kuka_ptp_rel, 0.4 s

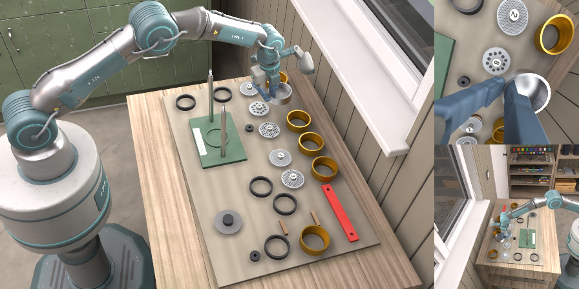R joints -22 57 61 0 53 94, 725 279 96, 13 4 -99, 94 32 13, 6. Torso joints 200. Base. Camera 492 -837 1182, 3 64 -77, 100 -4 0

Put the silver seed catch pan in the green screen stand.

PTP_REL {A1 1.16, A2 -14.87, A3 21.50, A4 0.57, A5 -6.92, A6 -2.50}
GRIP(0.4)
